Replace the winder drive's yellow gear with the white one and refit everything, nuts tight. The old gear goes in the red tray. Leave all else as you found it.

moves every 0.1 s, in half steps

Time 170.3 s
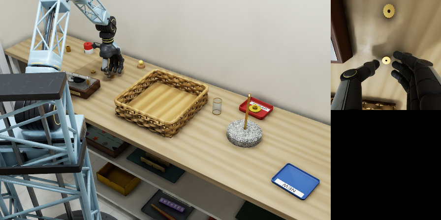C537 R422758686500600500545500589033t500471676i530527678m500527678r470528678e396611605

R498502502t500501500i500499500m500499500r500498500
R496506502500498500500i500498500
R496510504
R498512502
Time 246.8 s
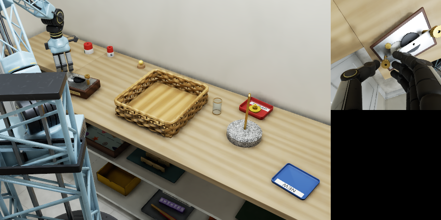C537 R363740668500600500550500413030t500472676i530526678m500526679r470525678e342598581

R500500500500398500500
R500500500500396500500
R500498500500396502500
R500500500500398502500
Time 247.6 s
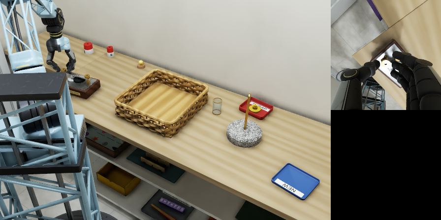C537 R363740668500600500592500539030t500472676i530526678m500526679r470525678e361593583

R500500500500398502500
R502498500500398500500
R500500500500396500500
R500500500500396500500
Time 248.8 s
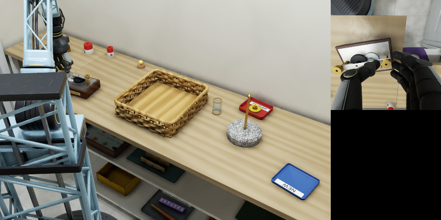C537 R364740668500600500416500555030t500472676i530526678m500526679r470525678e387593587

R500500500500396500500
R500502500500394500500
R500502500500394502500
R500500500500396502500
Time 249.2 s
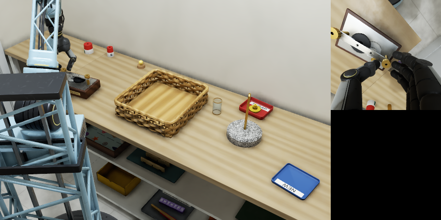C537 R363740668500600500401500485030t500472676i530526678m500526679r470525678e396594589

R500500500500396500500
R500500500500398500500
R500502500500398500500
R502500500500398500500
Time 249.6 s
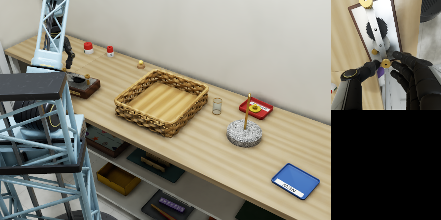C537 R363740668500600500436500423030t500472676i530526678m500526679r470525678e405597590

R500500500500402500500t500501500i500498500m500497499r500498500
R500500500500422500500t500505500i500495500m500494499r500495500
R500500500500446502500m500494500
R500500498500472502500t500505500i500495500m500495500r500495500
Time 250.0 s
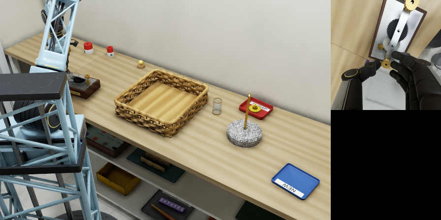C537 R364740669500600500483500401025t500474676i530523678m500523678r470523678e413600592

R500502500t500505500i500495500m500501500r500495500
Rt500500501i500499500m500499500r500499500
Rt500503499m500497499r500499499
Rt500505498i500499499m500494499r500499499
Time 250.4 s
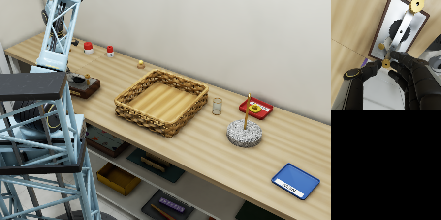C537 R363740668499600499491499400021t500477676i530519678m500522678r470519678e414601592

R500500498500522500500t500508497i500497499m500493498r500497499
R500500498500560500500t500507497m500494498
R500500498500590498500t500508497i500497499m500493498r500497499
R500500500500602498500
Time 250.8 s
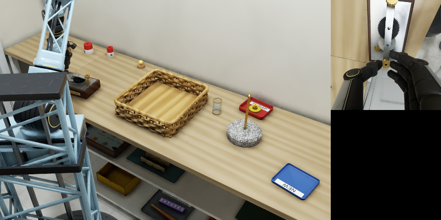C537 R364740668500600500458500409019t500479675i530517677m500521678r470516677e409598591

R500500500500604500500
R500500500500604500500
R500500500500604500500
R498500500500604500500m500492498
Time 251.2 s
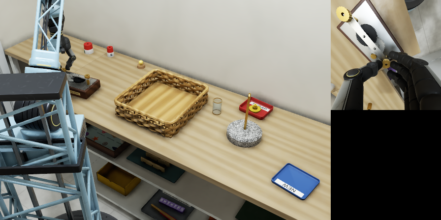C537 R364740668500600500405500469019t500479675i530516677m500521678r470515676e399595589

R500500500500606500500
R500500500500606500500
R500500500498606500500
R500500500498604500500
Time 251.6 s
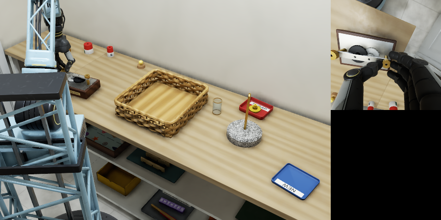C537 R364740668499600499409500541019t500479675i530516677m500521679r470515676e390593587

R500500502500604500500
R500500502500602498500
R500500502500602498500
R500500502500602500500
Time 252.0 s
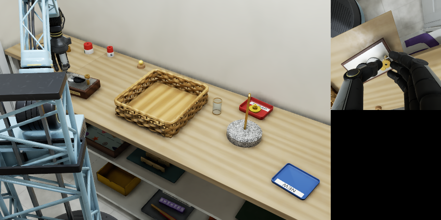C537 R363740668500600499450500587019t500479675i530516677m500521679r470515676e381592586

R502500502500604500500
R502500500500604500500
R502502500500604498500
R502500500500602498500
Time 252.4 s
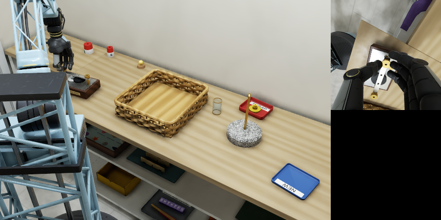C537 R363740668499600500520500598018t500479675i530516677m500521679r470515676e373592585

R502500500500602500500
R502500500500602500500
R502500500500604500500
R502502500498604500500
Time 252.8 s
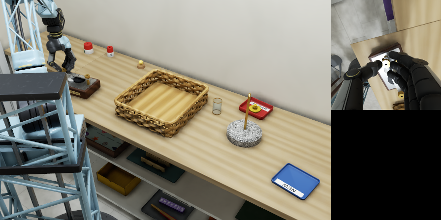C537 R363740668499600500585501553018t500479675i530516677m500521679r470515676e364592584

R502500500500604500500
R502500500500602498500
R502500500500602498500t500507498
R502502500498602500500
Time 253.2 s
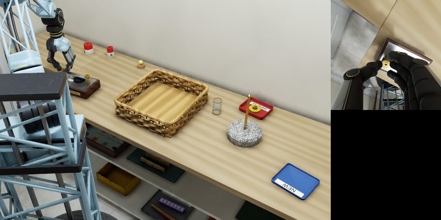C537 R363740669500600500599500484018t500479675i530516677m500521679r470515676e355594583

R502502498500604500500
R502500498500604498500
R502500498500604498500
R502502500498602500500
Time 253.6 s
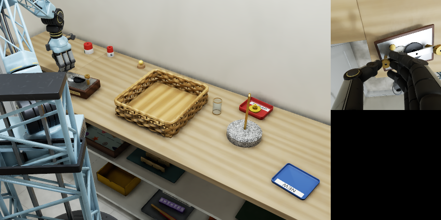C537 R363740669500600500570500428018t500478676i530516677m500520679r470515676e346597582

R502502500500602500500i500499500
R500502500500602500500
R500500498500598498500t500505498m500494498
R502500498498576500500t500501499i500501500m500498499
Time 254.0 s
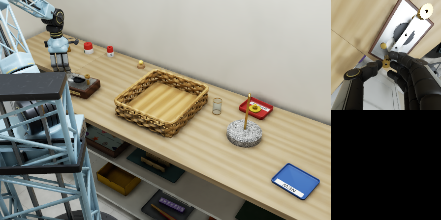C537 R363740669500600500507500400019t500479676i530515676m500521679r470515676e336601581

R500500498500550500500t500499500m500500499e464518499
R502500500500524500500t500499500i500502500m500501500r500501500
R500502500t500499500i500502500r500502500
Rt500499500i500502500m500501500
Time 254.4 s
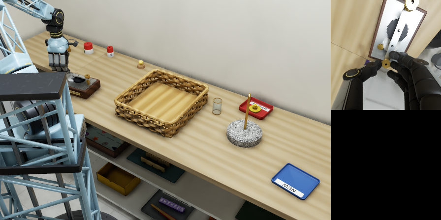C537 R363740669500600500483500401022t500477676i530516676m500522679r470516676e331603581

R500502500500500500500t500496500i500504500m500503500r500504500
Rt500494500i500506501m500505500r500507501
R500500500i500507501m500504500r500507501
Rt500498500m500501499r500506501
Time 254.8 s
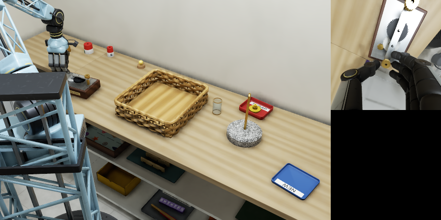C537 R363740669500600500483500401031t500472676i530523677m500526679r470522677e331603581

R500500500500474500500
R500500500500436500500i500502501r500502501
R500500500500408500500
R502500500500398500500
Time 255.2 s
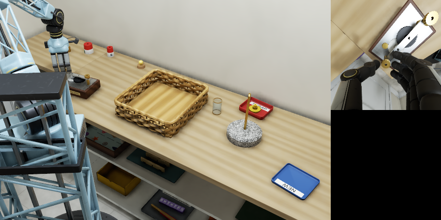C537 R364740669500600500520500402030t500472676i530525678m500525678r470525678e336600581

R500500500500396500500
R500500500500396500500
R500500498500398502500
R500500498500398502500
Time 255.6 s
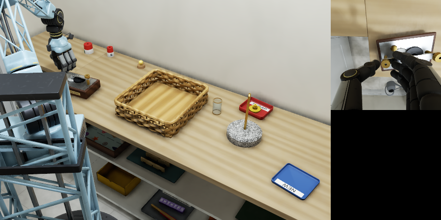C537 R363740668500600500585500447030t500472676i530526678m500525678r470525678e346596582

R500500500500398500500
R500500500500396500500
R498500500500396500500
R502500500500398502500
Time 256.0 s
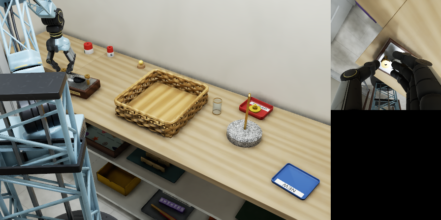C537 R363740669500600500599500516030t500472676i530526678m500525678r470525678e356594583

R500498500500398502500
R500500500500398500500
R500500500500398500500
R500500498500398500500
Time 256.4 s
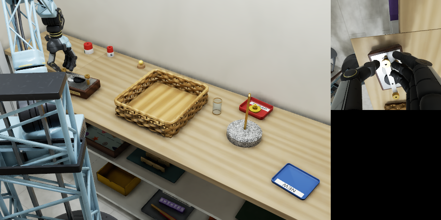C537 R363740668500600500570500571030t500472676i530526678m500525678r470525678e364592584

R502500500500398502500
R500500500500396502500
R500500500500396500500
R500500500500398500500
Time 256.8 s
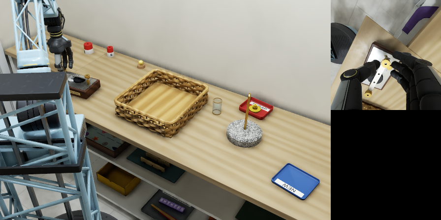C537 R363740668500600500505500600030t500472676i530526678m500525678r470525678e373592585

R500502500500402500500t500501500i500498500r500498500
R502504500500434502500t500505500i500495500m500496500r500495500
R500504500500472500500i500495500r500495500
R498502498500496500500t500505500i500494500r500495500
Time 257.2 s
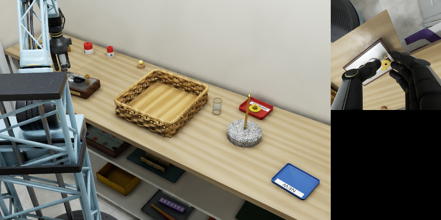C537 R363740669500600500459500591024t500475676i530521678m500523678r470521678e379592586

R500502500t500505500i500495500m500496500r500495500
Rt500501500i500499500m500501500r500499500
Rt500504498i500499499m500498499r500498499
Rt500509496i500497498m500495498r500497498
R500500500500508500500t500513495i500494498m500493498r500495498
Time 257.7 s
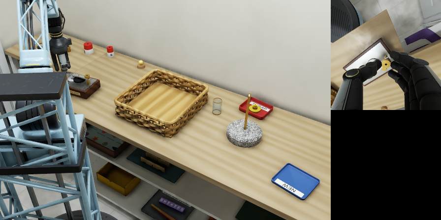C537 R363740668500600500459500591022t500477676i530518678m500523678r470518678e379592586

R500500500500528500500m500493498
R498500502500544500500m500492498r500497499
R498500502500550500500i500498499r500497499
R498500502500552500500m500491498
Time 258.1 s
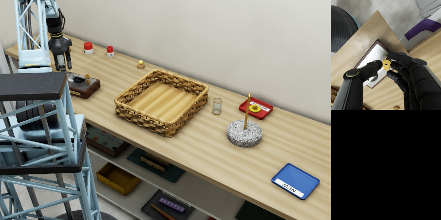C537 R364741668500600500479500598019t500479675i530513676m500522678r470514676e376592586

R498500502500552500500
R498500502500552500500t500511497i500499500r500499500
R500500504500552500500
R500500504500554500500m500491497
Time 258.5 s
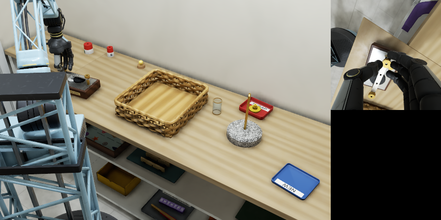C537 R364741668500600499514501599018t500480675i530512676m500522678r470512676e372592585

R500500504502554500500t500511496i500499500
R498500504502552500500
R498500504500552500500
R500502504500552500500
